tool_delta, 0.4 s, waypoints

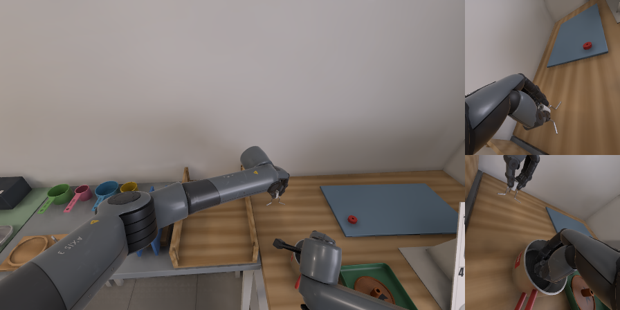R 226 606 329, 2 100 4, 58 -4 81, 8, tips 16 33 124, 24 56 124, 6 58 125, -14 42 57. L 159 562 545, 2 100 2, -75 3 -66, 9, tips 17 -33 123, 24 -58 125, 6 -58 125, -14 -43 57. Base. Camera 649, 0 59 81, 100 0 0

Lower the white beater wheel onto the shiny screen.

R500500500498499500503t500498500i500502500m500502500r500499500 L501500499500500500491t502486495i500505498m500509496r500500500 B500500500
